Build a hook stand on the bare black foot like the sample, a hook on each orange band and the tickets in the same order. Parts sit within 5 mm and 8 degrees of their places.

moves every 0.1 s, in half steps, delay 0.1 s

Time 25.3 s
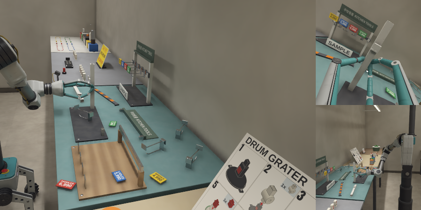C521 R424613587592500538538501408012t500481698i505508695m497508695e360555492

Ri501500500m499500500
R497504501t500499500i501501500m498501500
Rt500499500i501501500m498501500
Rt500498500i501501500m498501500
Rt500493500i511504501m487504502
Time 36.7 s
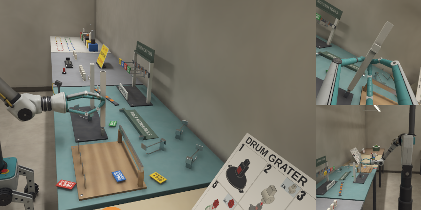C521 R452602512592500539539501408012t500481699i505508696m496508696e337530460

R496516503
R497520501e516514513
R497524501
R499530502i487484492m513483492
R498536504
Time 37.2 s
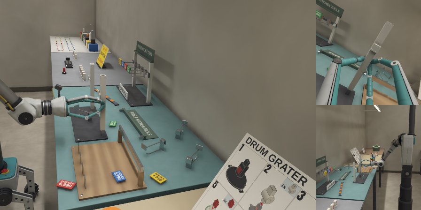C521 R452606512592499540540501408012t500481699i505508696m496508696e339533462

R496532503
R496526503
R496514500
hold
hold
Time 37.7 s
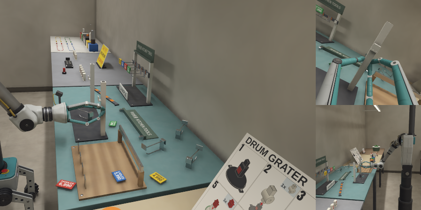C521 R452613512592499540540501408012t500481699i505508696m496508696e341537464

hold
Rt500512496i493492496m507491496
Rt500499500i500500501m500500501
Ri501500500m499500500
Rt500499500i501501500m499501500
Rt500499499i502501499m498501499
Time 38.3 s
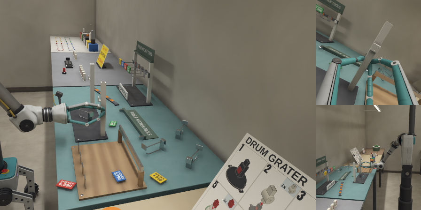C521 R452613512592499539539501408016t500478699i506509697m494509697e341537464

Rt500498500i502501500m498501500
Rt500492500i513505501m486505501
Ri514504502m485504502
Rt500497500i512503502m488503502
Rt500501501m494500502
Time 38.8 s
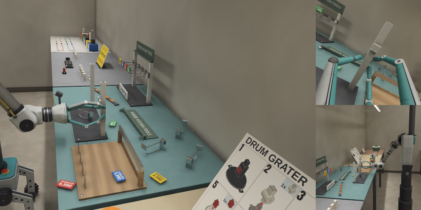C521 R452613512592499540540501408040t500471699i520514698m479514698e341537464

Ri503500501
hold
hold
hold
hold
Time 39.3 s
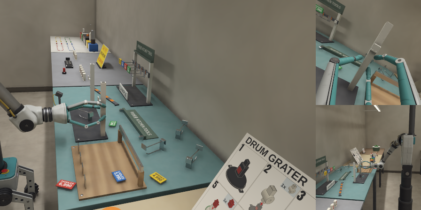C521 R452613512592499539540501408042t500472700i523514699m477514700e341537464

R484498496
R466498491t500498500i503501500m497501500
R442496489499500502500t500497500m497502500
R425496495501500507500
R421494523501500514500
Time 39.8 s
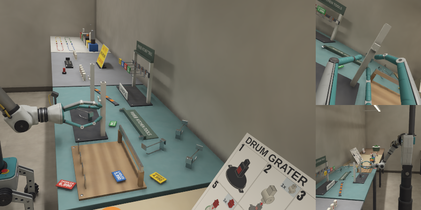C521 R447613511592500539539501408047t500470700i526515699m474515700e339536463

R425492557502502522500
R425492596503502531500
R422490621504504539500
R415490638505506544500
R412488648504508546500
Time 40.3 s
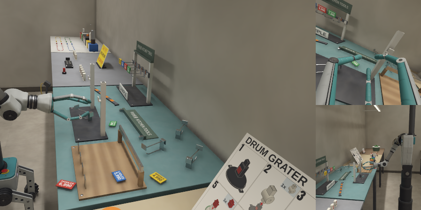C521 R429613528591520537535512407048t500469700i526515699m474515700e333527457

R410490651504508548500
R412490652504508548500
R410490651504510548500
R411492650502512547500e544556536
R412494648502514547500e562572557
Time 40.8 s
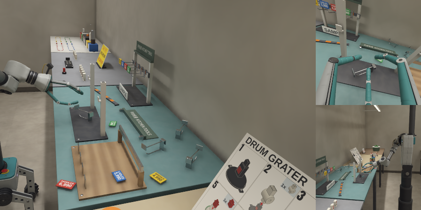C521 R413613555583546532524523406048t500469700i526515699m474515700e335530459

R414496649500516546500
R412496648500516546500
R411494650497518546500
R411494650497518546500
R414494649496520545500
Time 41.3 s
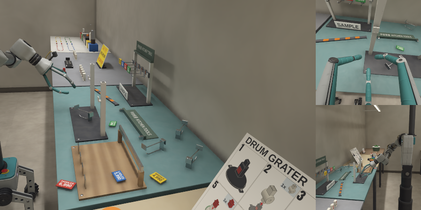C521 R395614585567570524504529404048t500469700i526515699m474516700e351548476

R422496646497522544500
R434498642497524544500
R466504632499528543500
R505512619499532543500
R557522604503538540500
